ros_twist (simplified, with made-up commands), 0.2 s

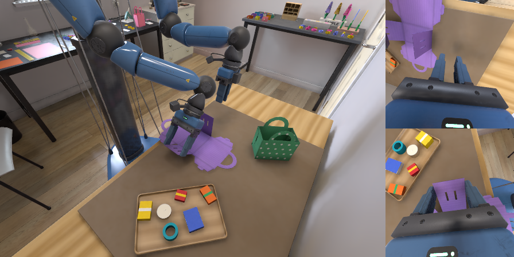R 471 -105 72, 0 -66 -75, -100 0 0, 67. L 470 170 129, 0 -26 -96, 0 96 -26, 24. Base. Camera 768 -385 552, -45 56 -69, 77 64 2

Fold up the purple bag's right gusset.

right_twist: {linear: {x: -0.001, y: 0.038, z: 0.034}, angular: {x: -0.57, y: -0.01, z: 0.00}}
right_gripper: {position: 0.080}
left_twist: {linear: {x: -0.001, y: 0.003, z: 0.001}, angular: {x: 0.00, y: 0.00, z: 0.00}}
left_gripper: {position: 0.024}
cmd_vel: {linear: {x: 0.000, y: 0.000}, angular: {z: 0.00}}
